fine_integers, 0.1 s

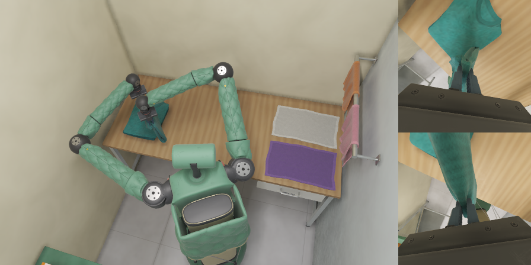R 602 181 1150, 0 0 -100, 12 -99 0, 12. L 801 208 1150, 0 -1 -100, 13 -99 1, 11. Base. Camera -567 40 2698, 54 -7 -84, -28 -96 -10
60177,18104,114969,-31349,-1830,23,1152,80067,20777,114974,31279,1999,7,1108,0,0,0

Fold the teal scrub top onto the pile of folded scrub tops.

60603,18813,114907,-31207,-3606,43,600,80280,23486,114885,31208,3642,-24,657,-8,-1,1
